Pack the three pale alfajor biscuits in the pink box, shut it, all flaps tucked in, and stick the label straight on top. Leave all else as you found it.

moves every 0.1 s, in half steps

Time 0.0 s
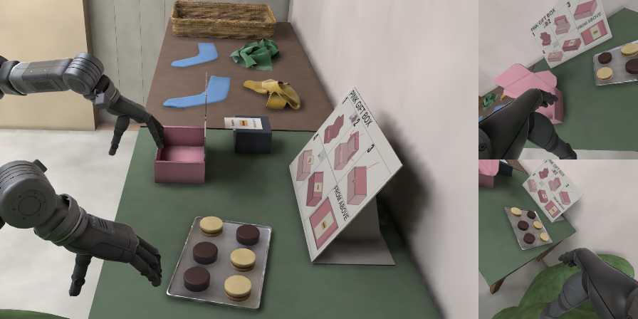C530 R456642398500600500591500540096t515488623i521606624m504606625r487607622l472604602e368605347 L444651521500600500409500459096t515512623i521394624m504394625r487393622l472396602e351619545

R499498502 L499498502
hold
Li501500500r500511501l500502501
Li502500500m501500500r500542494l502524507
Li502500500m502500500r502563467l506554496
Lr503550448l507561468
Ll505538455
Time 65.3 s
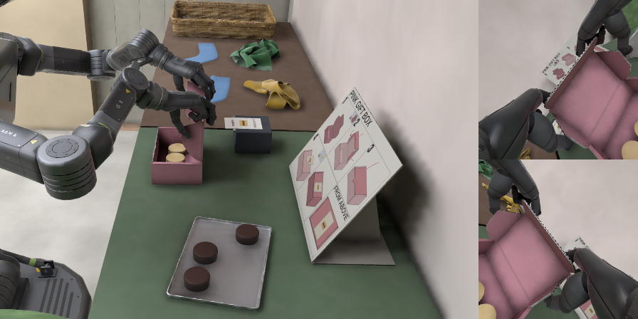C530 R480648547544590507578458547052t517512624i523580625m507579625r491540566l479539559e424625454 L477648592545589497418542539051t518487624i523420626m506420625r490460566l479461560e391650657

R481502523502500486500t499509499i500495499m500496499 L482500475502500486500t498492499i500506499l501500497
R470506511502500473500t502507500i500496500m500497500r500500497l501501497 L469506484502500473500t500495500i500502500m500502500r500500497l501499497
R459512505503500463500t502504500m500498501r500500497l500500498 L461512493501500462500t501495500i500503500m500502500r500500497l501499497
R457516501501500459500t502502500l500500498 L460516495501500459500t501497500r500500497
R460520501501500459500t502501500i500499500m500500501r499501498l500501499 L461520496501500459500t501497500r500499498l500500498
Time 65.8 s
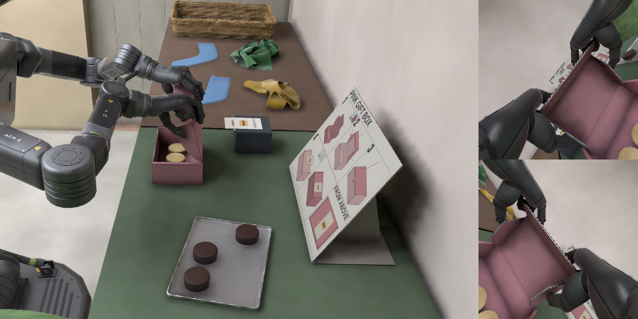C530 R474649549560579508568443546042t515517624i523575625m506573625r491540561l479540555e423632454 L472649589561579498428557539044t514485624i523425625m506425625r490460562l479460556e383659659

R462524502502500457500t501500500m500501500r499501500l500501500e493548496 L464524496504500459500t501498500i501501500
R463528500502500457500r500501501l500500501 L464528496504500459500t501499500m500499500r500500501l500500501
R466530500501500459500t501500500i501500500m500501500r500500502l500499502 L467528496504502459500r500500502l500500502
R466534500499498460500t501500500r500500502 L467532496504504459500r500500502
R469534500494494464500m500501500r500500502l500500502 L470532498510506464500t502500500r500500502l500501502
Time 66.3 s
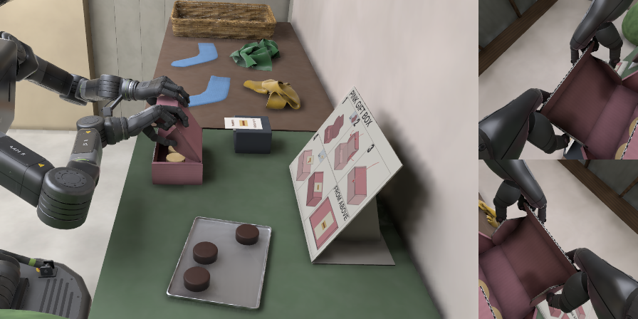C530 R466654549584553509544422545044t515516624i523576625m506574625r490541562l479540556e420645454 L464654588585553499452578541045t514485624i524425625m506425625r490459562l479460556e365676658

R474526497478488473500t501500500r500500502 L475526502525512477500
R481514495462482486500e493468471 L482516503539518491500r500500502
R490502494453478497500e496440465 L490504505547520500500i500500501
R495494493457480501500r500500501l501499501e496436468 L495496506541518504500l500500501
R498494496473486501500e494458479 L498494506526512503500t500499500
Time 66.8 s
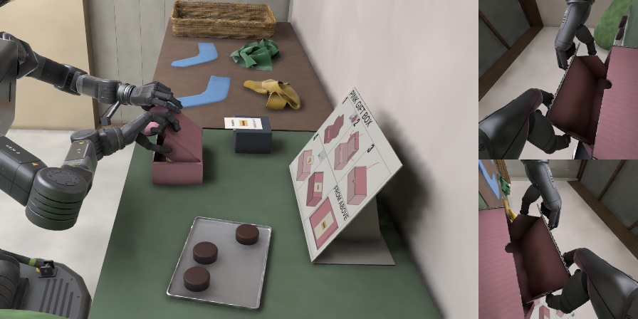C530 R462657547590542510524434571047t515514624i524576625m506575625r490540564l479540558e418638447 L460658589591542500469566569046t515485624i524424626m506425625r490459564l478461558e362666667

L497496503510506503500i500497499m500496500r500500502l500500502
R498498499 L499498502t500501500i500495499m500495500
Li500495499r500501501
Lt500501500i500497500
Li500500501
hold
L498496499i500501500
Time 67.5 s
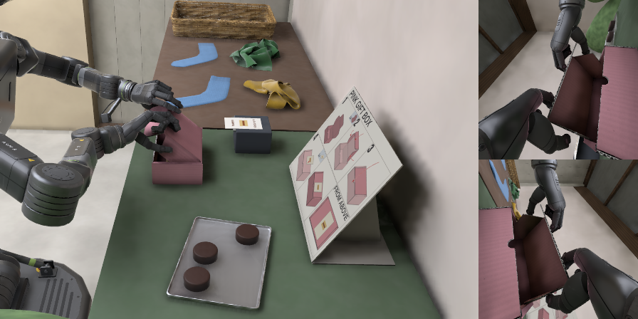C530 R462657547590543510522437575047t515514624i524576625m506575625r490540564l479539558e418636446 L460657590590544499470562572051t515486624i524419626m506420625r490460566l478461560e362661669

hold
hold
hold
R498496499497500503500 L488468508499500520500
R497494497496498505500 L477440515498498540500
R497490495495496506500 L475418508488488548500
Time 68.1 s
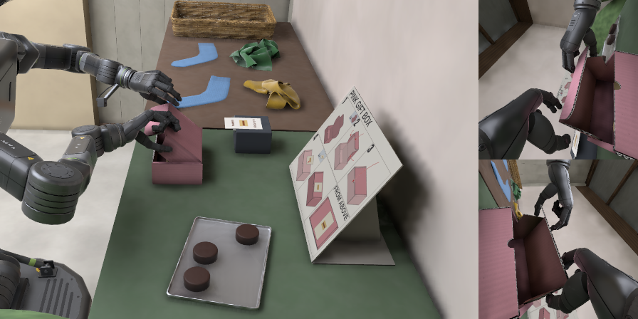C530 R462657547588545510523439576047t515514624i524576625m506575625r490540565l479539558e418635446 L457650592581558500459558571051t515486624i524420625m506420625r490460566l478461560e365651673

R497490495495496506500 L478422489479480550500
R497490495495498506500t500501500 L485446459473472551500e593460464
R498492496496498505500t500499500i500504500m500504500r500500502l500500501 L489476436473466548500e615482435
R498496496497498503500t500498500i500506500m500505500 L492494423473460545500e623494413
Ri500506500 L492498423472458542500e614492400
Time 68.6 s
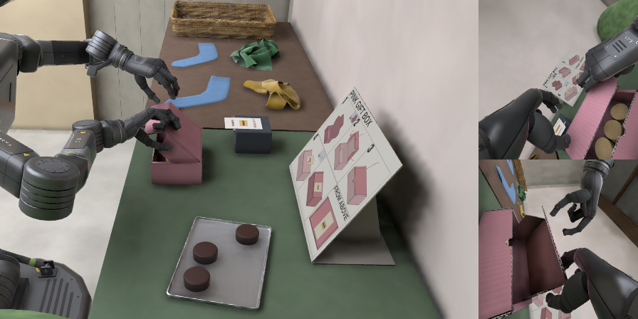C530 R462656546586550510524443578051t515514624i524580625m506579625r490540566l479539559e417631444 L454643579551586501421547540051t515486624i524420625m506420625r490460566l478461560e388641663

L492500425472460542500
R497494497500500503500 L493506431475464539500
R504480477503504518500 L499522455484474528500
R510462454506508534500 L504534477493486515500
R520456449508514549500i500499500e472428466 L502526494
